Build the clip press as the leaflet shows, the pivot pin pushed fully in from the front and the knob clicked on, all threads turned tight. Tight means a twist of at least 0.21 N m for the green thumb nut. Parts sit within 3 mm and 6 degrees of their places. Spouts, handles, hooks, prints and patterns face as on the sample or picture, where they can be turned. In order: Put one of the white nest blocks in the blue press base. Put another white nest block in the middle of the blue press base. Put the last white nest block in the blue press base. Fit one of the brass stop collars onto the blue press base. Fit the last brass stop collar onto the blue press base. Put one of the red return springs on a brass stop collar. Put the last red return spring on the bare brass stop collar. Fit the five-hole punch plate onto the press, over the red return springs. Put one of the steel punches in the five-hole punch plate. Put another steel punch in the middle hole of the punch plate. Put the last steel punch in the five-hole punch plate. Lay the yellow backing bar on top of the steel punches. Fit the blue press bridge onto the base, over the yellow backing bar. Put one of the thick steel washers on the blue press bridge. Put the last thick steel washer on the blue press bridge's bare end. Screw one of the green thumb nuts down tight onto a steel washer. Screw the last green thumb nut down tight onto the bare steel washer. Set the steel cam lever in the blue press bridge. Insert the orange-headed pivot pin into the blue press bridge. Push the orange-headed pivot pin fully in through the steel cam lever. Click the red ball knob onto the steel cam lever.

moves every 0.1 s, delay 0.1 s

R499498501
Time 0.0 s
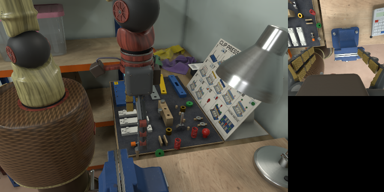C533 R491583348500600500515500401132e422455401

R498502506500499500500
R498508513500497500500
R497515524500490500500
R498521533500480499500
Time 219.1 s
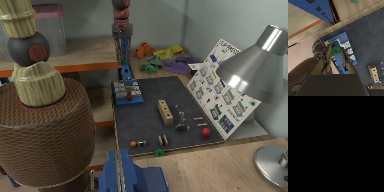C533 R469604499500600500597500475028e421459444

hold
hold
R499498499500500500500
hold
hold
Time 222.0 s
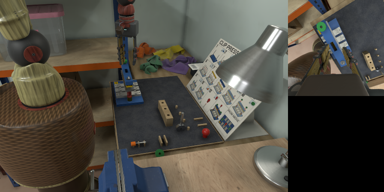C533 R477595475498600506597503476044e413455429

R516506444503494500500
R517506444502494499500
R517506444502494499500
R516506443503493499500
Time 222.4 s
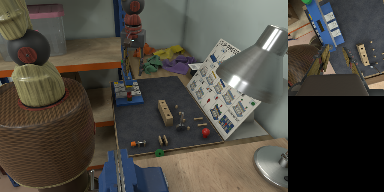C533 R485597453498599511599504484044e414455424

R516506443503493499500
R517506443502494499500
R517505444502494499500
R517506444503494499500
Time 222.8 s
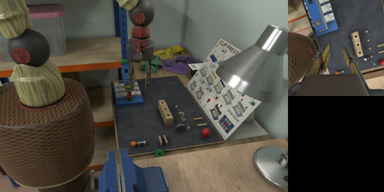C533 R492600430497599516600504493044e419456419

R517506443503494499500
R517506443502494499500
R517506443502494499500
R516507444503493499500
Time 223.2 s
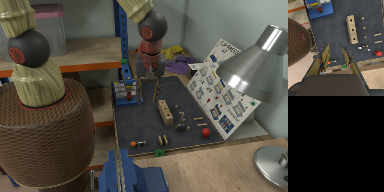C533 R500603405496597522600503503044e431461409

R516510445503493499500
R516516447503494499500
R515523450503494499500
R512533459502495498500
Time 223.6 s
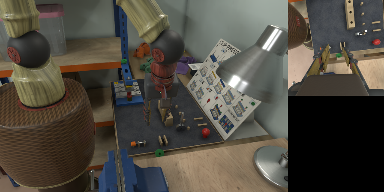C533 R507609383495596528599501512044e443468396

R509540470501496498500
R505538484500498499500
R502528493
R500515499
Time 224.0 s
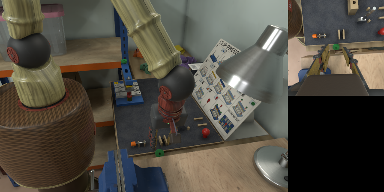C533 R509623375495595530599500516044e452476388

hold
R499499501
hold
hold
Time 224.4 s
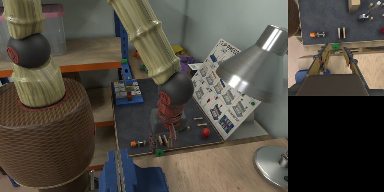C533 R509625374495596529599500516044e453478387

hold
R499499502
R499499503
hold
hold
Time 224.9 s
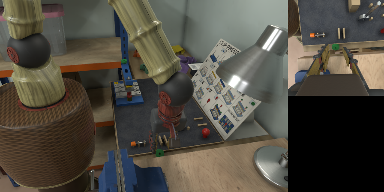C533 R510626375495596529599500516044e454478388

hold
R499506502500499500500
R498514503500498500500
R498521505500498500500
R498521505500498500500
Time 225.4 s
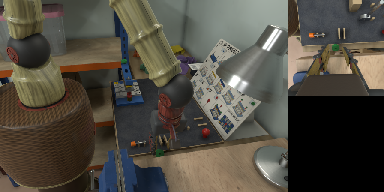C533 R509630376495596529598500518044e456481387

R498517505
R498511504
hold
R498500501500500499500
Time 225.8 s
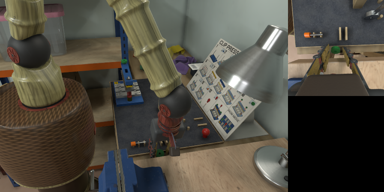C533 R509636377494596529598501519044e459484386

hold
R499498501500500500476
hold
hold
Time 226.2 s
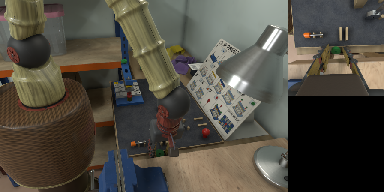C533 R509637377494596529598500519044e459484386

hold
hold
hold
hold
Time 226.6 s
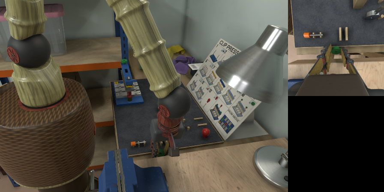C533 R509636377494596529598500519029e459484386

hold
hold
hold
R499489500
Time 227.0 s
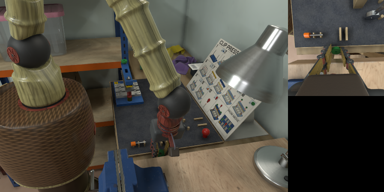C533 R509636377494596529598500519029e459484386

R498479502
R495472511
R490472523
R486473535
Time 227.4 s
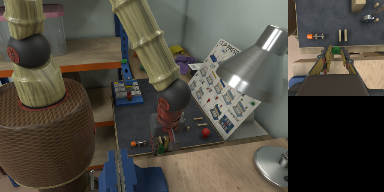C533 R508629380495596529598500519029e453478391

R483475545500500500500
R481477549498500500500
R481477550496500499500
R481478549491500498500
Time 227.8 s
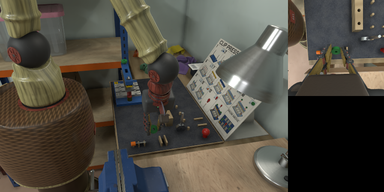C533 R501619397495597526598500519029e442468404

R481478548486500497500
R481478548482500497500
R481477548482500497500
R482477548482500497500
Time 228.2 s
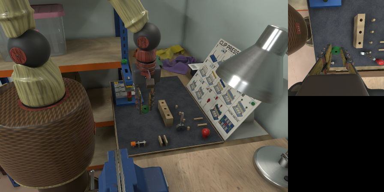C533 R495612415499600508598500519029e429461415

R482477547482500497500
R482478546482501497500
R482478546483501497500
R482478546483501497500
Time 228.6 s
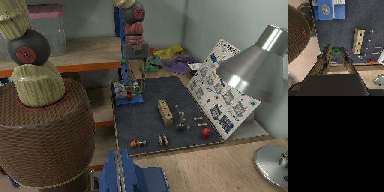C533 R486602437505597478598499519029e416457427

R482478546483501498500
R483482543485501498500
R485487537489501499500
R489498524494501500500
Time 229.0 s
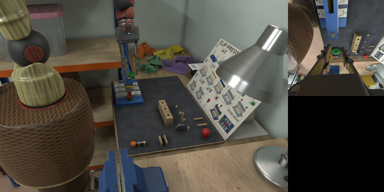C533 R479594456510589456598499520029e417458437

R494506511
R497507502
R499502499
hold
